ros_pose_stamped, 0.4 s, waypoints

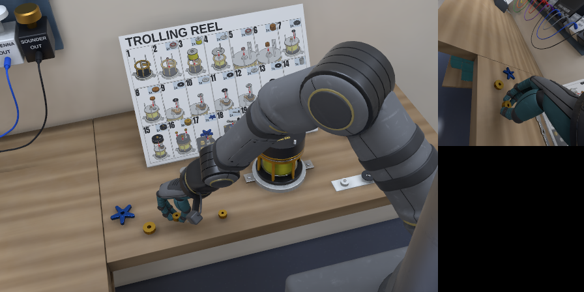R 400 336 862, -1 0 -100, 69 72 -1, 10, tips 13 28 104, 20 50 105, 5 51 106. Base. Camera -220 350 1658, 70 -12 -70, -23 -97 -6
pose: {position: {x: 0.4000, y: 0.3365, z: 0.8621}, orientation: {x: -0.373, y: -0.928, z: 0.003, w: 0.007}}
gripper: {position: 0.0102}
thumb: {thumb_x: 0.0128, thumb_y: 0.0276, thumb_z: 0.1039}
index: {index_x: 0.0201, index_y: 0.0500, index_z: 0.1047}
middle: {middle_x: 0.0052, middle_y: 0.0510, middle_z: 0.1059}
base: {forward: 0.0000, left: 0.0000, turn_left: 0.000}

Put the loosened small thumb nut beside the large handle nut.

pose: {position: {x: 0.4010, y: 0.3403, z: 0.8341}, orientation: {x: -0.378, y: -0.926, z: 0.002, w: 0.000}}
gripper: {position: 0.0000}
thumb: {thumb_x: 0.0128, thumb_y: 0.0356, thumb_z: 0.1009}
index: {index_x: 0.0191, index_y: 0.0460, index_z: 0.1037}
middle: {middle_x: 0.0052, middle_y: 0.0450, middle_z: 0.1029}
base: {forward: 0.0000, left: -0.0001, turn_left: 0.000}
